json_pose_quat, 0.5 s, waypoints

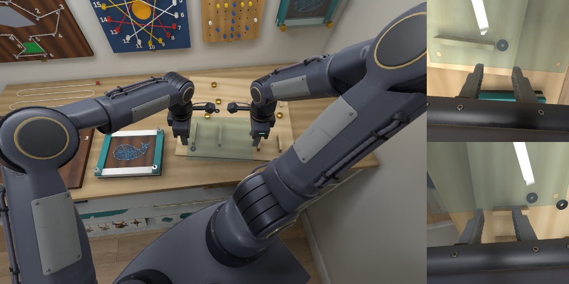R 261 -388 88, -1 -1 -100, 79 -61 0, 40. L 406 -197 86, 1 1 -100, -80 60 0, 40. Base. Head -36 58. Camera 28 -43 690, 43 -31 -85, -59 -81 0
{"right": {"position": [0.261, -0.388, 0.088], "rotation": [0.003, 0.897, 0.443, -0.009], "gripper": 0.040}, "left": {"position": [0.406, -0.197, 0.086], "rotation": [0.006, -0.445, 0.896, 0.005], "gripper": 0.040}, "base": [0.000, 0.000, 0.000], "head": [-0.627, 1.015]}

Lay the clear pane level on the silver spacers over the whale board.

{"right": {"position": [0.323, -0.285, 0.088], "rotation": [0.002, 0.905, 0.425, 0.002]}, "left": {"position": [0.463, -0.102, 0.086], "rotation": [-0.002, -0.424, 0.906, -0.001]}, "head": [-0.625, 1.015]}
